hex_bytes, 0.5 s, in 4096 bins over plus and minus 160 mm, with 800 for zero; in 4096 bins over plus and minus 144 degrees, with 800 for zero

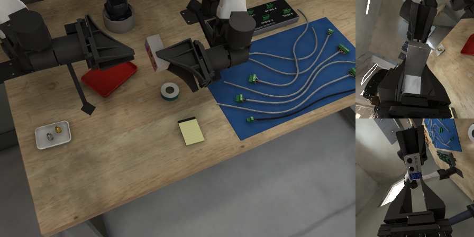R -83 528 462, 94 0 35, -13 93 34, 26. L -16 536 468, -91 -2 -41, -17 93 33, 40. Camera 1540, 4 86 50, 100 -4 0

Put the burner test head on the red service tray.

7D483C8857F77E58047B77FD7FD7FF8008008009A4
